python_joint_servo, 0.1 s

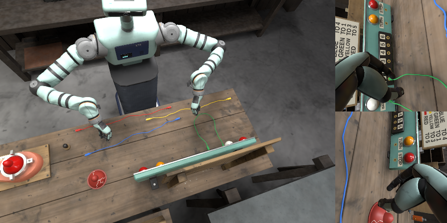R joints 44 73 -33 123 70 -75 27, 519 -274 140, 33 -32 -88, 71 70 1, 12, tips 13 22 105, 13 56 105, 5 37 63. L joints 45 74 -34 123 70 -74 27, 520 266 144, 34 34 -88, -71 71 0, 12, tips 13 -23 104, 13 -57 105, 5 -37 62. Torso joints 218. Base. Camera 874 -119 1128, -37 20 -91, 32 94 8
right.servo_j([0.765, 1.274, -0.572, 2.149, 1.219, -1.304, 0.465])
right.gripper.move(0.012)
right.move_thumb(0.013, 0.022, 0.105)
right.move_index(0.013, 0.056, 0.105)
right.move_middle(0.005, 0.037, 0.063)
left.servo_j([0.792, 1.289, -0.602, 2.146, 1.221, -1.290, 0.467])
left.gripper.move(0.012)
left.move_thumb(0.013, -0.023, 0.104)
left.move_index(0.013, -0.057, 0.105)
left.move_middle(0.005, -0.037, 0.062)
torso.move(0.218)
base.move(0.000, 0.000, 0.000)

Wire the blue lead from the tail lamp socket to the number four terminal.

right.servo_j([0.775, 1.267, -0.577, 2.151, 1.219, -1.318, 0.474])
right.gripper.move(0.011)
right.move_index(0.012, 0.056, 0.105)
left.servo_j([0.783, 1.295, -0.597, 2.142, 1.222, -1.275, 0.457])
left.move_thumb(0.013, -0.022, 0.104)
left.move_index(0.012, -0.057, 0.105)
base.move(-0.003, -0.014, 0.000)
